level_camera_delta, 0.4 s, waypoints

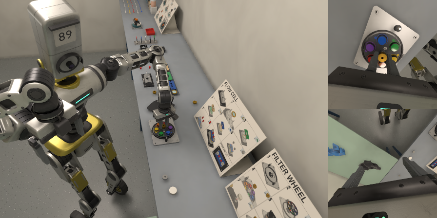R -265 520 402, 0 100 0, 55 0 84, 110. L 28 934 867, 0 100 0, -89 0 -45, 23. Base. Camera 1833, 2 68 73, 100 -3 0

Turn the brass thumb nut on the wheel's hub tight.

R500500500 L500500500500500500515 B500500500
